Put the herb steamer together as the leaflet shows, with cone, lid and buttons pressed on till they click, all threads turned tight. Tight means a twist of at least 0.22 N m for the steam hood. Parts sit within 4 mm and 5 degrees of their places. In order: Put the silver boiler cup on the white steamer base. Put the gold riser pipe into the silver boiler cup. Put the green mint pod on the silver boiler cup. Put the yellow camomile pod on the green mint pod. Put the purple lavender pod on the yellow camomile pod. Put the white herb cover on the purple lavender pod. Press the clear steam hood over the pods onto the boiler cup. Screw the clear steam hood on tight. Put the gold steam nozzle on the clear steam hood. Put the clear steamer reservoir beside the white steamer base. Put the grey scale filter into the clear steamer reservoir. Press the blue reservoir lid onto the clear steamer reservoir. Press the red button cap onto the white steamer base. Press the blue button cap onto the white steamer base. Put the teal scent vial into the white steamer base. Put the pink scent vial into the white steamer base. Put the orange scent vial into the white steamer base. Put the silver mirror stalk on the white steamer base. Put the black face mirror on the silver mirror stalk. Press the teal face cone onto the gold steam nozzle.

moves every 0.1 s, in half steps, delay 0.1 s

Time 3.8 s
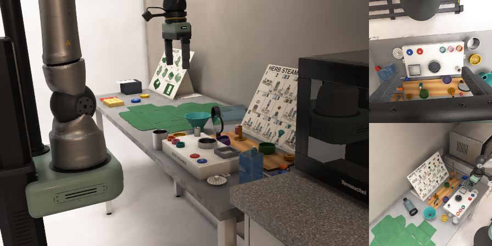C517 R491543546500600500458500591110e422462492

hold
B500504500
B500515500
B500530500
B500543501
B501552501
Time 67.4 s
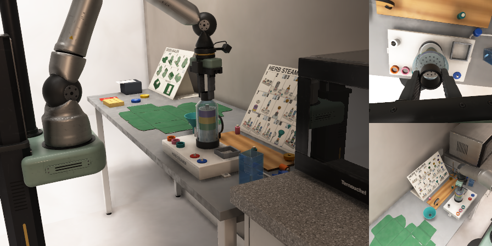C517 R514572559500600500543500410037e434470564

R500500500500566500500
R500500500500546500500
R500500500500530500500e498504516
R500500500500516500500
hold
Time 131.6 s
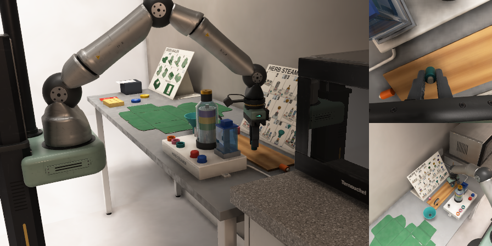C517 R552608552501600500492500600018e477498547

R495398496
R489402489
R479416481
R467430470
R451446455
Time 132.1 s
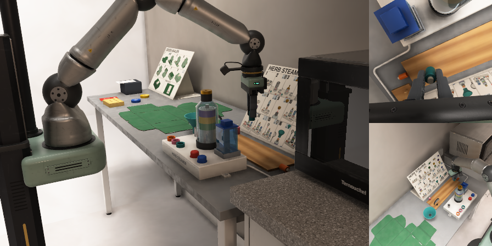C517 R548583548501600500492500600018e465486545

R439460442
R429476434
R425490434
R422498442
R421500454
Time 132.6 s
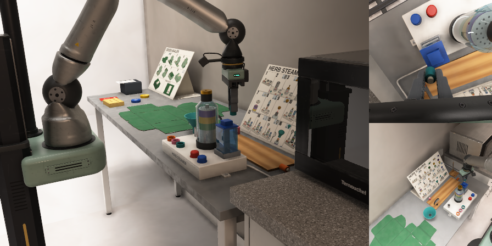C517 R528577532501600500492500600018e449474538

R423500478
R424500503
R429500528
R433500551
R436500572
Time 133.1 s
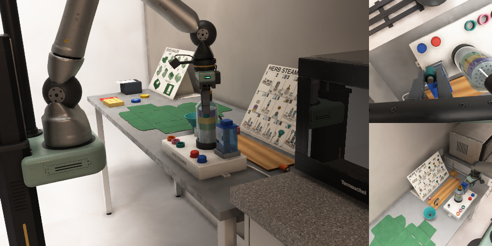C517 R508577535501600500492500600018e433467539

R442502583
R447512580
R454526574
R461542562
R470558550
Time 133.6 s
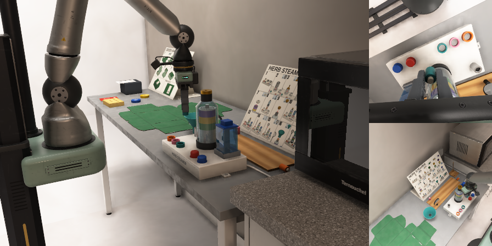C517 R494583555500600500492500600018e426465544

R480576535
R487588523
R493580512
R497560503
R498532499
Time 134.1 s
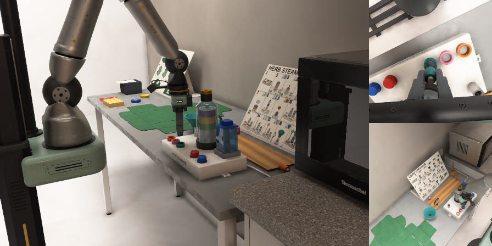C517 R490603561500600500492500600018e440470548

R501510498
hold
hold
R500504500
R500510500
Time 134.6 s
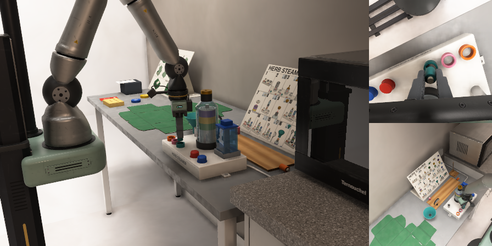C517 R490605561500600500492500600018e442471548

R500516500
R498518499
R498518499
R500516500
R500512500
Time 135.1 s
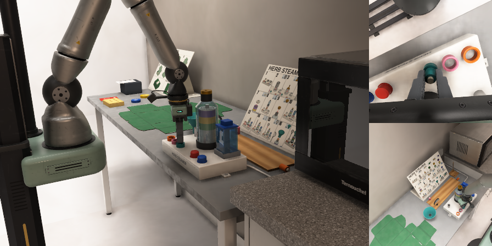C517 R490609561500600500492500600018e446473549

hold
hold
hold
R500500500500502500511
hold
hold
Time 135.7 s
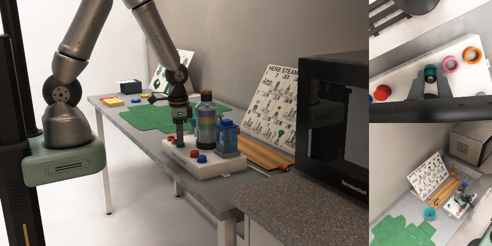C517 R490610561500600500493500600029e446473550

hold
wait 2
R500472500
R501444503
R504432512
R511436528
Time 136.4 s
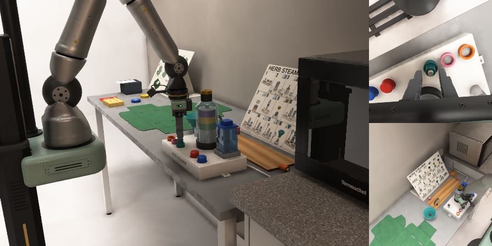C517 R491600562500600500493500600029e438469548

R520450548
R527464568
R535480587
R538490594
R545498595e545526534
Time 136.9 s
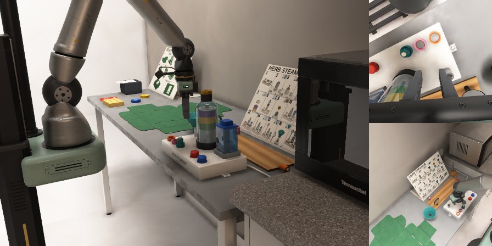C517 R499591582500600500493500600029e439470554

R553500591
R564500585
R570500579
R581502568
R587502557
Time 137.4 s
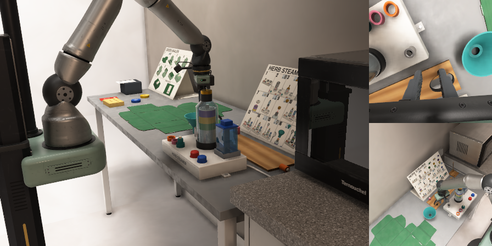C517 R517591604500600500493500600029e454481565

R593504549
R594508541
R588520532
R577534528
R560550521
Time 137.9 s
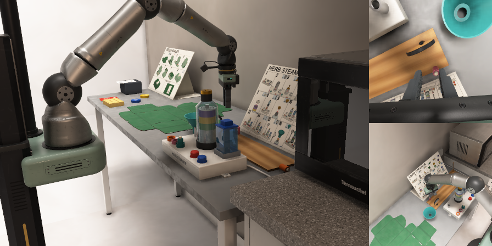C517 R541595615500600500493500600029e470499573

R543562517
R524562509
R511554504
R504532501
hold
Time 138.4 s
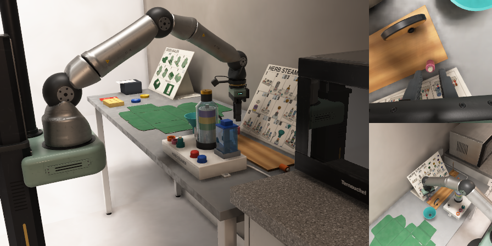C517 R548609617500600500493500600029e477511577

hold
hold
R501500498500498500504
hold
R500504500
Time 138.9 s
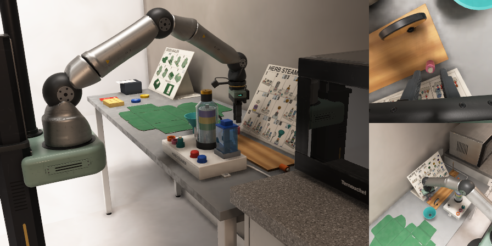C517 R548609617500600500492500600033e477511577

R500522500
R500542500
R501544498
R500534500
R500518500
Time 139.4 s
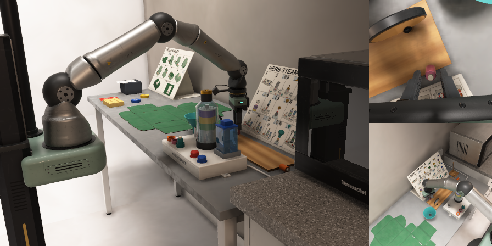C517 R548618617500600500492500600033e479515578

hold
hold
R500500500
R500500500500500500475
hold
hold
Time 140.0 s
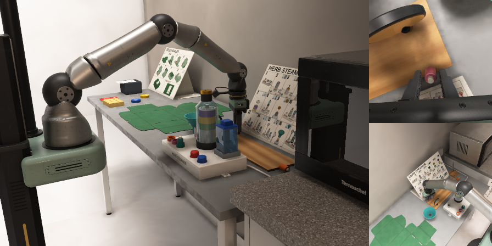C517 R548619617500600500492500600019e479516578

hold
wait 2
R496472499
R491442495
R481418488
R472410485
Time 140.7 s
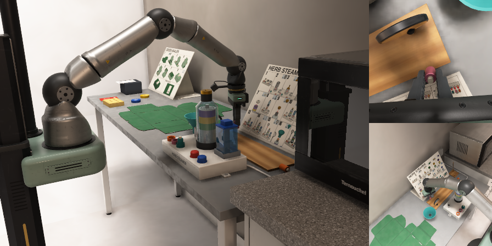C517 R545608616501600500492500600018e475508576

R463410479
R457422473
R448442463
R436458454
R427476446
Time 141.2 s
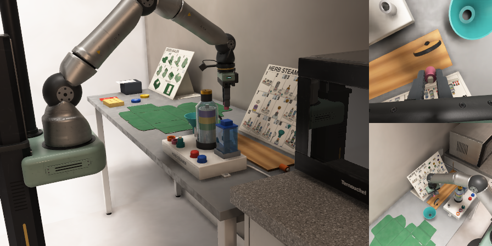C517 R532589607501600500492500600018e462488568

R421492439
R418504434
R417510431
R417512433
R417512433
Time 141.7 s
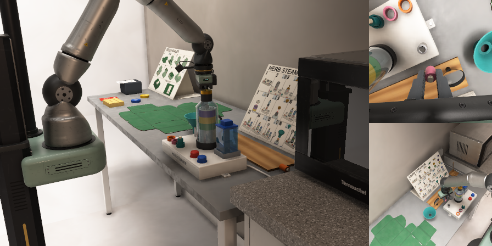C517 R509590589501600500492500600018e446474558

R417516433
R420520435
R427530439
R437542448
R460550465
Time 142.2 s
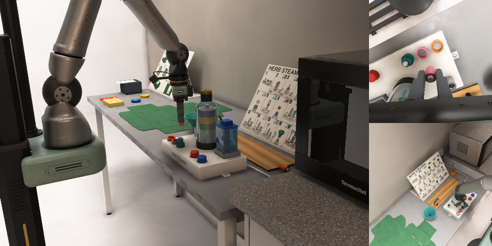C517 R488598572500600500492500600018e435468551

R483548483
R496530494
hold
hold
hold
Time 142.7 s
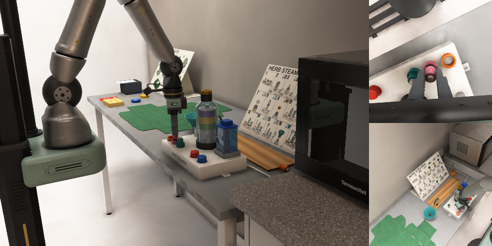C517 R486604570500600500492500600018e439470552

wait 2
R502504501500502500500
R502510501
R502514501499500502500e518508498
R500518500
R500520500
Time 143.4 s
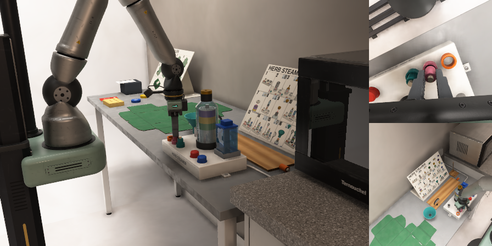C517 R486607570499600500493500600018e442471552

R500520500
R500510500
R500502500
hold
hold
R500500500
